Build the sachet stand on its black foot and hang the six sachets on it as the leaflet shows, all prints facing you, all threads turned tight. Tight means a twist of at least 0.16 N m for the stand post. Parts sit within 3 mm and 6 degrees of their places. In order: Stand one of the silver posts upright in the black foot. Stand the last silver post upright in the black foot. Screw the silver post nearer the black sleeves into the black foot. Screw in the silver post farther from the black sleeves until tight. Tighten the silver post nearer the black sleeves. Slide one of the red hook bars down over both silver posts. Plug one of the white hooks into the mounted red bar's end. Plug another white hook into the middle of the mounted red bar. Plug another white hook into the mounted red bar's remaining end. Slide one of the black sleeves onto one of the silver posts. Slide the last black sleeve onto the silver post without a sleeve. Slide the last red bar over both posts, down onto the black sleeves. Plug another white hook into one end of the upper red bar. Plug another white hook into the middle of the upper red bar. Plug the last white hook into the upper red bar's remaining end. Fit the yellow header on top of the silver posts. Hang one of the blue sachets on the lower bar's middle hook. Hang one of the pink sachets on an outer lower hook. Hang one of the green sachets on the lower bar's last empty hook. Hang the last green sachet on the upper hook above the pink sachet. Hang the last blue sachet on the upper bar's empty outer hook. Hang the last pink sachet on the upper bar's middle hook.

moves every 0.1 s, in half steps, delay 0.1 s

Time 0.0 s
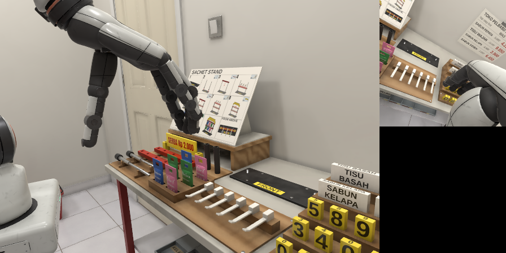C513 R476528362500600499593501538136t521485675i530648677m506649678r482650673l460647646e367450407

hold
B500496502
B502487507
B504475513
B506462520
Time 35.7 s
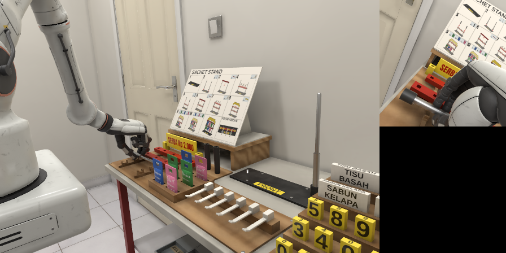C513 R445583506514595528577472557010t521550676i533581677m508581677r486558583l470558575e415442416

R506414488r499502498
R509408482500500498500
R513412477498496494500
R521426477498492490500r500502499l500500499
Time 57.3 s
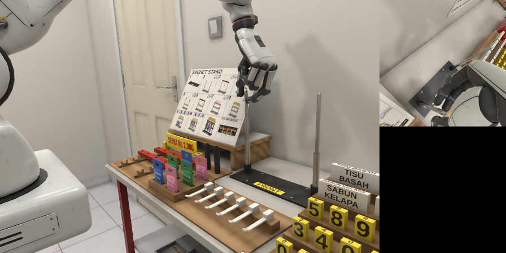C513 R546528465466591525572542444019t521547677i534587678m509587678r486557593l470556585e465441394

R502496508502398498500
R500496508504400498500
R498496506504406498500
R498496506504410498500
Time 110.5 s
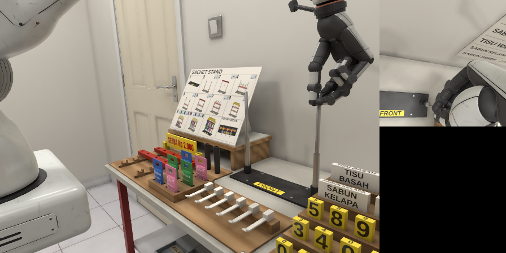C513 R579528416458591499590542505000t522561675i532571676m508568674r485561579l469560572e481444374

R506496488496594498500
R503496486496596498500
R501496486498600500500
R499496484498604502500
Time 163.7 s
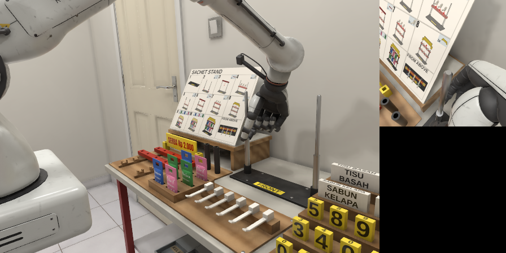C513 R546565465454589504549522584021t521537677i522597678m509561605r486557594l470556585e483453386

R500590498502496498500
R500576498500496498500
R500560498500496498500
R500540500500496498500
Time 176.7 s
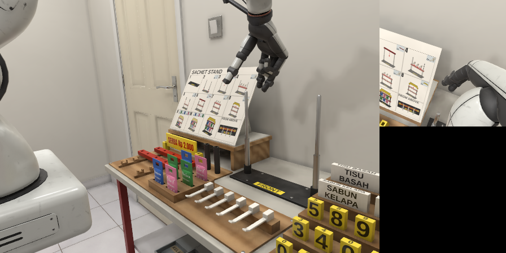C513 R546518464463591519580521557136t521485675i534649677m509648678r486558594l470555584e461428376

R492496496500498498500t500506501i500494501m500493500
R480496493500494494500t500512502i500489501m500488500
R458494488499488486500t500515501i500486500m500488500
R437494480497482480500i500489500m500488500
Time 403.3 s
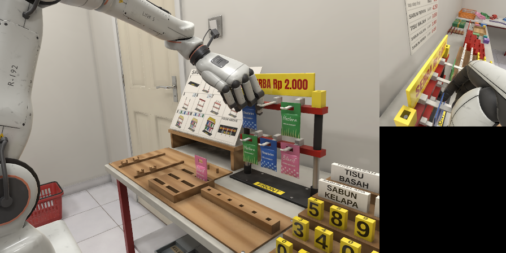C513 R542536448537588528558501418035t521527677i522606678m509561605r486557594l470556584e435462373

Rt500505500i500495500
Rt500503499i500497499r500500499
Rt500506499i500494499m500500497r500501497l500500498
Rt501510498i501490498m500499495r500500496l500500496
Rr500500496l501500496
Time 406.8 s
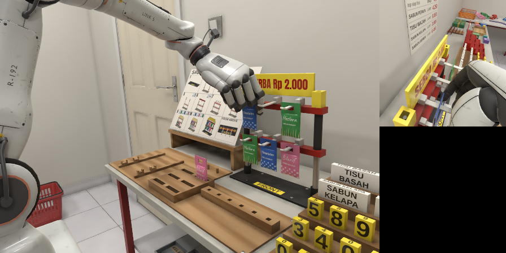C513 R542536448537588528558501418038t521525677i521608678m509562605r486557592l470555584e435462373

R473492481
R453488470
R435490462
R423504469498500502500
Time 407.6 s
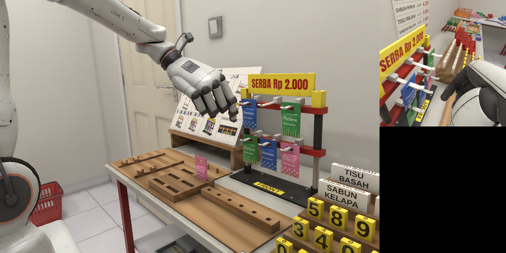C513 R520539441537589527558501419038t521525677i521608678m509562605r486557593l470555585e424458361

R420564511496500506500
R434564508498500506500
R452564506498500506500
R474562503
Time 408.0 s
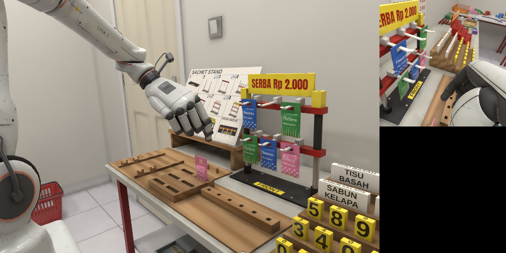C513 R503553443534590525558501419038t521525677i521608678m509562605r486557593l470555585e423458363

R490558500
R498542498500498502500
R500526498
R500510498
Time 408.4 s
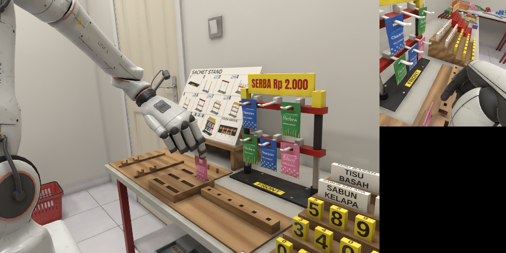C513 R500565444533591525558501419038t521525677i521608678m509562605r486557593l470555585e424459368

hold
hold
hold
R502510500
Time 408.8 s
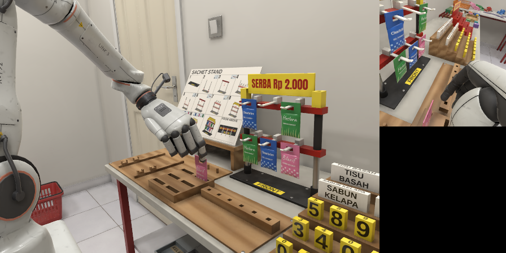C513 R500567444532591525559501419038t521525677i521608678m509562605r486557593l470555585e424459368

R506522502
R508534502502500500500
R510540504
R514534507
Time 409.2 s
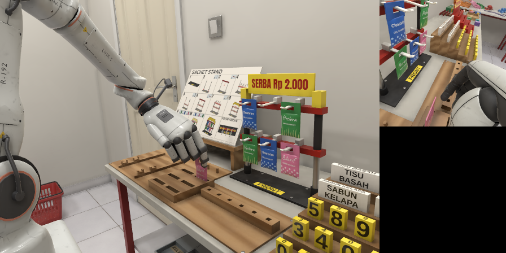C513 R501572445532591525559502419038t521525677i521608678m509562605r486557593l470555585e425460371

R516526509
R514514507
R510506504
R506500502
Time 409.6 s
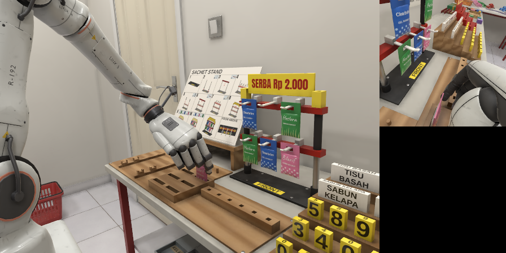C513 R504578447532591525559502419038t521525677i521608678m509562605r486557593l470555585e428462376

hold
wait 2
Rt500506500i500495500
hold
Rt500506500i500495500
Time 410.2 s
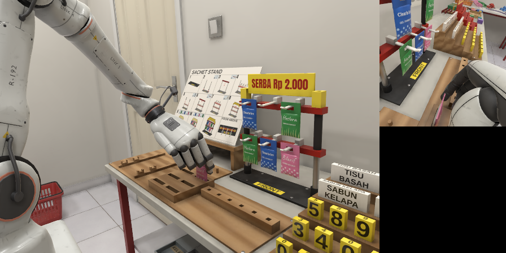C513 R505578447532591526559502419037t521526677i521606678m509562605r486557593l470555585e428462377

Rt500501500i500499500
Rt500504499i500496499m500500499r500500499l501501499
Rt501508499i501492499m500500496r500500496l501501496
Rt501510498i501490498m500500495
Rm500500495r500500496l501501496
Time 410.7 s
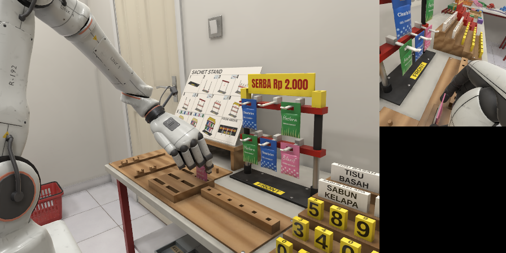C513 R505578447532591526559502419030t521531677i522603678m509562602r486557591l470556582e428462377

Rt501510498i501490498m500500495r500500496l501501496
Ri501491499m500500496r500500496
R500496498m500500496r500501496l500501497
R500488498m500500496r500501496l500501497
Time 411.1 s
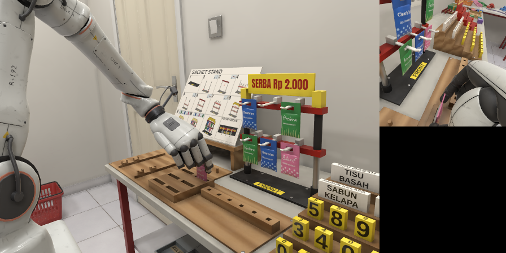C513 R505578447532591526559502419028t522533676i522601678m509562596r486557586l470557577e428462377

R500472498t500508499m500500496r499501496l500501497
R500452498m500501496r499501496l500501497
R500432498t500509499i501491499m500501497
R502416498m500502498r500502498l500501498
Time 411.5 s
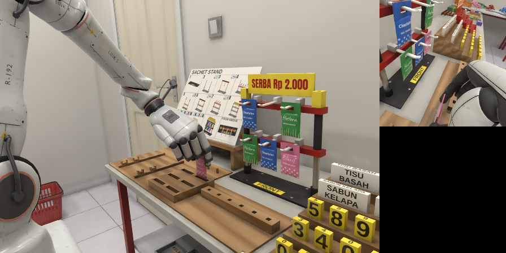C513 R505570447532591526559502419027t521533676i522600678m509563591r486559581l469559573e427461374

R508408496
R518406495
R530410487
R543426476
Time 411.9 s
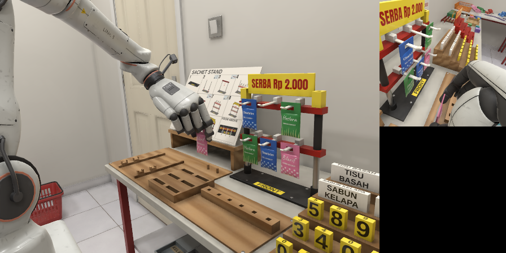C513 R507551446532591526559502419027t521533676i522600678m509564589r486560580l469559572e424459366

R557440462
R568456447
R574464439
R576470435
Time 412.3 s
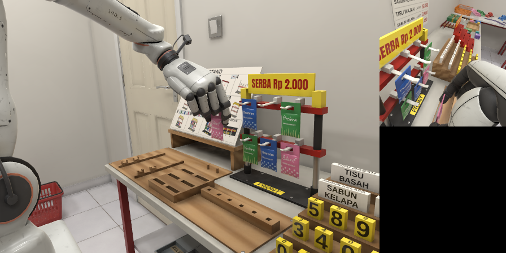C513 R520539437532591526559502419027t521533676i522600678m509564589r486560580l469559572e424458360

R574474437498502498500
R570478447
R561486468
R554492488
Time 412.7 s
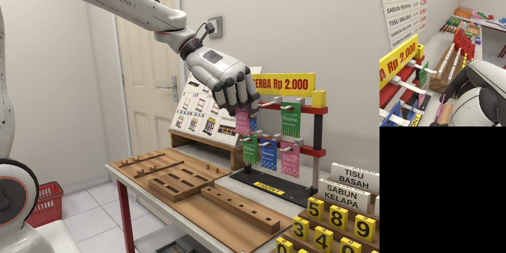C513 R535534426531592525559502419027t521534676i522600678m509564589r486560580l469559572e424457357

R540498503
R526502509
R512502508
hold
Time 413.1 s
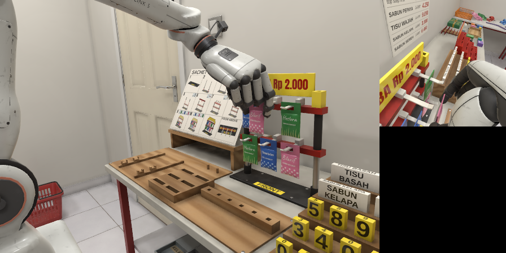C513 R543534426532592524558501419027t521534676i522600678m509564589r486560580l469559572e429458361

hold
hold
R502498502
R506500506502500500500
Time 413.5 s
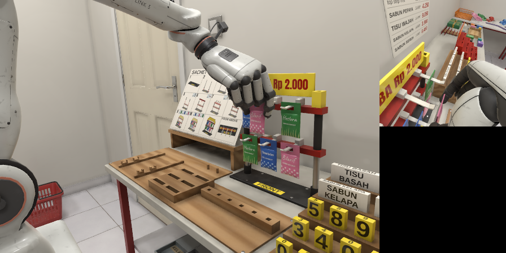C513 R543534426533591524558501419027t521534676i522600678m509564589r486560580l469559572e429458362

R510502512502502498500
R517504515502502498500
R519506515t502509499i501491498r499501499
R520506511
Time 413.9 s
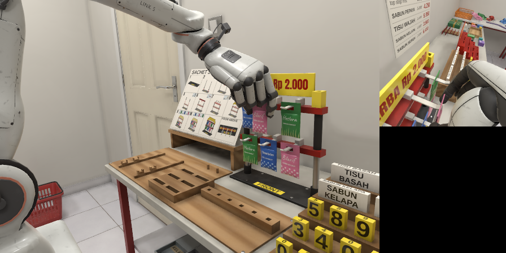C513 R546535430533591525557501418027t521534676i522600678m509564589r486560580l469559572e432459364

R516504507
R510502506
hold
hold
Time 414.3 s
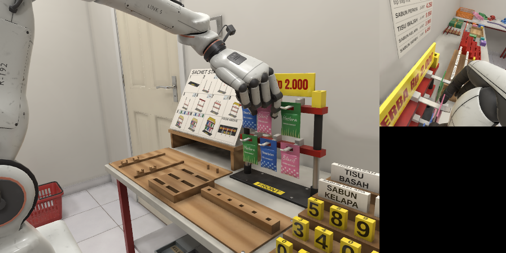C513 R549536431533591525557501418027t522533677i522600678m509564589r485561579l469560572e435460367

hold
Rt500504499i500496499
Rt500499500i500500501
Ri500501500
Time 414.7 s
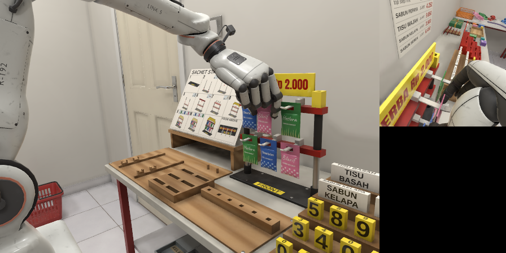C513 R549536431533591525557501418028t522533677i522600678m509564589r485561579l469560572e435460367

Rt500499500i500501500
Rt500498500i500502499
Rt500498500i500502500
Rt500493500i500506500m500499506r500498505l501498505
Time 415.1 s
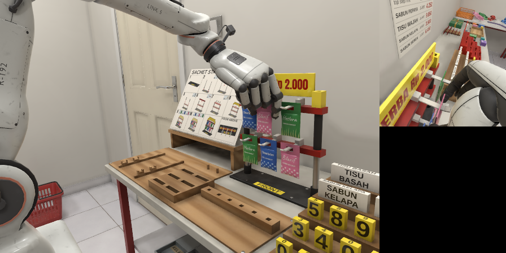C513 R549536431533591525557501418032t522530677i521603678m509564589r485561579l469560572e435460367

Rt500495500m500499508l500498504
Ri500503500m500500508r500498510l501497508
Rm500500508l500499505
Rm499499507r500499506l500500504
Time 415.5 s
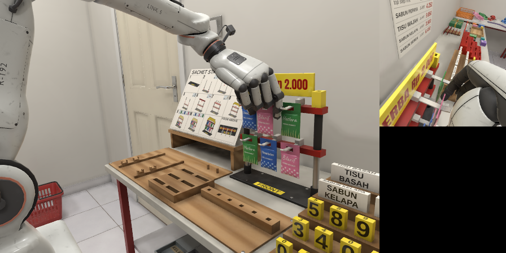C513 R549536431533591525557501418039t522525677i521608678m509563598r486558588l469556579e434460367

Rm499499505r500500503l501500502
Rm500499503r500500503l501500502
Rt499500500r500500502l501500502
Rl500500502
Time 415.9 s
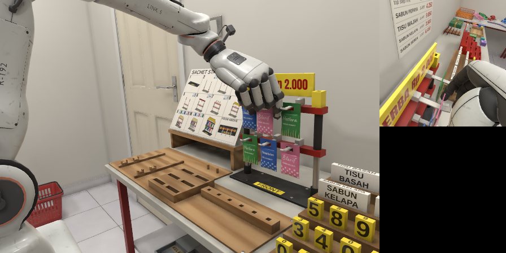C513 R549536431533591525557501418039t522525677i521608678m509562605r486558593l469556583e434460367

R498498496502500498500
R492498490504500492500l501499501
R485496485507500486500
R479492481511500480500
R481486483511498482500
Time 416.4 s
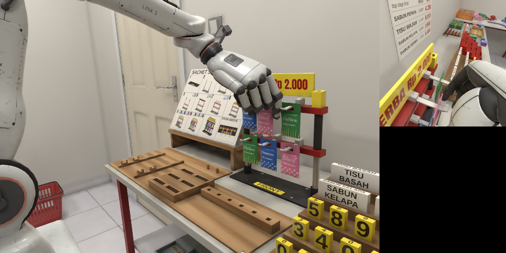C513 R548536430538588528558501418039t521525677i521608678m509562605r486557594l470556584e431459364

R486478489508498488500
R494474492504500494500
R498476496
R500484498
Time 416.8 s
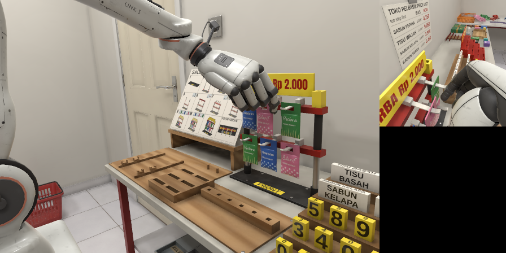C513 R546531428547582533559500419039t521525677i521608678m509562605r486557594l470555584e425457357

hold
hold
hold
hold
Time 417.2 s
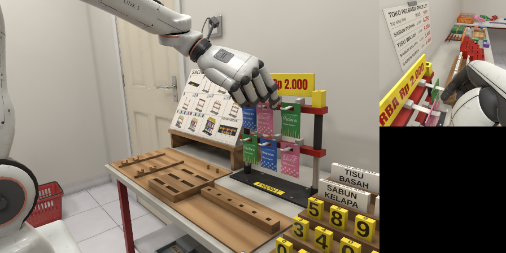C513 R546529428547582533558500419039t521525677i521608678m509562605r486557594l470555584e425457357

Rt500507500i500494500
Rt500512500i500489500
Rt500513500i500488500
Rt500512500i500488500
R498498498t500503500i500495500
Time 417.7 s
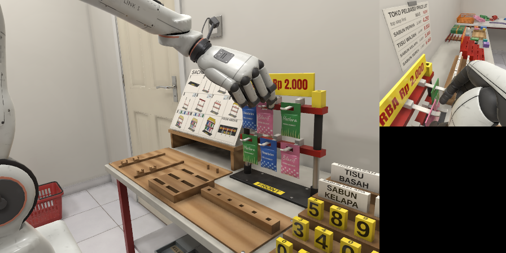C513 R546529428547582533558500419020t521538677i522597678m509562605r486557594l470555584e425457357

Rt500504499i500495499m500500499r500500499l500500499
Rt500501500i500497500m499500500r500500501l500500501
Rt500504500i500496500l500500501
Ri500496500m500500501
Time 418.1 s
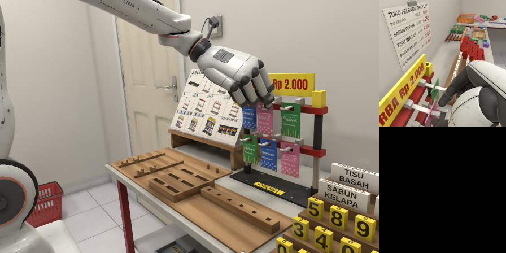C513 R546529428547582533558500419013t521542677i522591678m509561605r486557594l470555585e425457357

Rt500503499i500497499m500501500r500500499l501500499
Rt501506498i501493498m500500497r500500496l501500497
Rt500501500i500499500m500501500r500500499l501500500
Rt500502500i500498500m500500499r500500499l500500499
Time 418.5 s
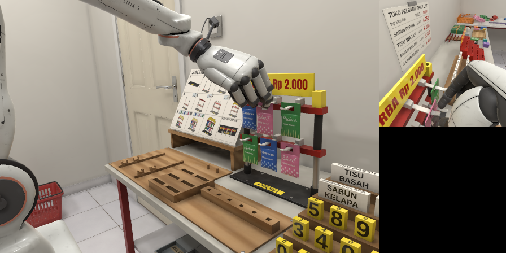C513 R546529428547582533558500419004t522548675i523584677m509562604r486557592l470555583e425457357

Rt500505499i500496499m500500496r500501496l500501497
Rt499499501i499502501m500500501r500500501l500500501
R502500500i499504501
hold
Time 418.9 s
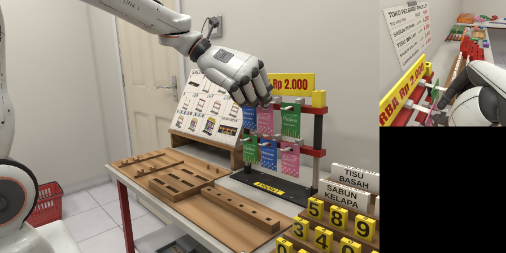C513 R546529428547582533558500419004t521548676i522585678m509562603r486557592l470556583e425457357

hold
R500498498t500499500
hold
R502498500
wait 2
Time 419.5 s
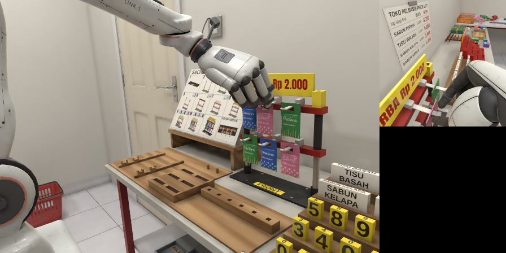C513 R546529428547582533558500419008t521546677i522587678m509562605r486557594l470555584e425457358

R502498500
R506498502
R508498506
R510498508
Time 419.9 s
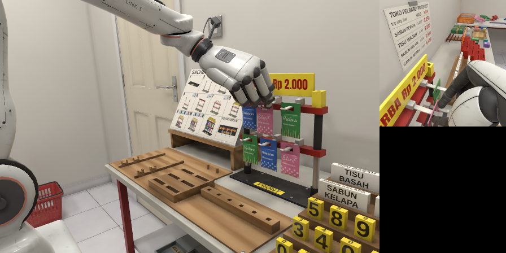C513 R547529429547582533558500419008t521546677i522587678m509562605r486557594l470555584e426458358

R512498508
R512500506m499500500
R508498504
R504498502
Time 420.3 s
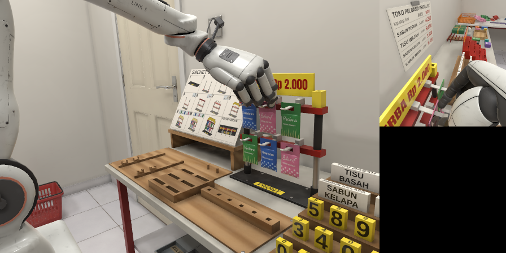C513 R550529431547582533558500419008t521546677i522587678m509562605r486557594l470555584e428458361

R502498500i501500500
hold
hold
hold
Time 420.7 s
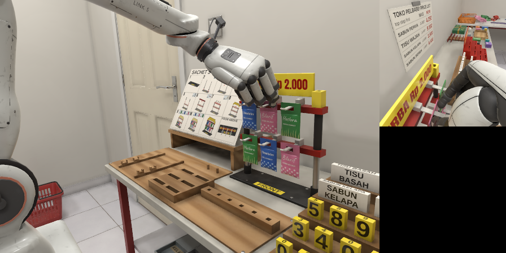C513 R550529431547582533558500419008t521546677i523587678m508562605r486557594l470555584e429458361

hold
R486494489t500496500i499504500
R471488477t500491500i499510500
R449476462t500486500i499515500
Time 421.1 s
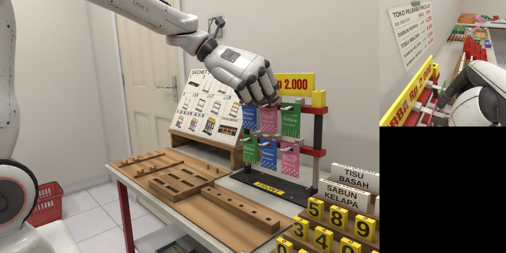C513 R549529431547582533558500419009t521545677i523587678m508562605r486557594l470555584e428458360

R432468450t501484500i500517500
R424460445
R428460447t500494500
R444468460
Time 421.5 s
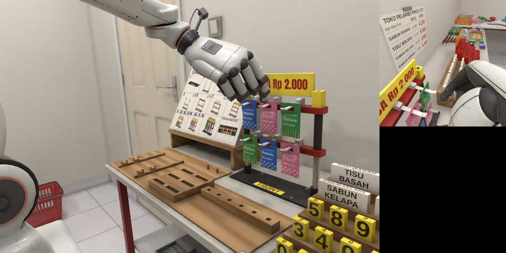C513 R536523421548581534558499419036t521527677i523606678m508562605r486557594l470555584e416457348

R465480475i499500500
R484492489
Ri499500500m501500500
R502500498
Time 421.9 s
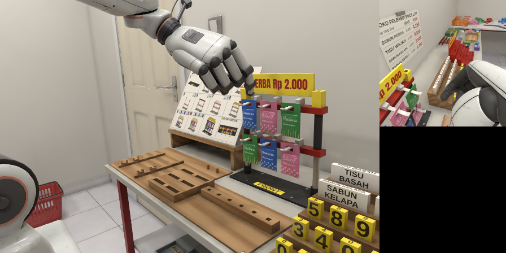C513 R528518415547581534558499419039t521525677i522608678m508562605r486557594l470555584e409457339

hold
hold
hold
R508496508
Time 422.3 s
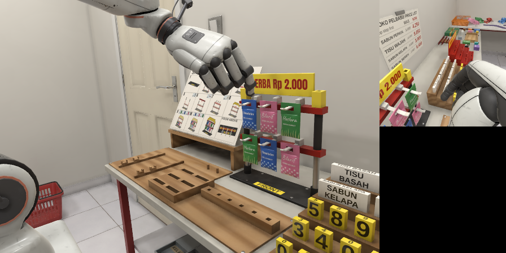C513 R528518415547582533558500419039t521525677i522608678m509562605r486557594l470555584e410457340

R521492515
R539490529
R553484538
R564482546500502498500
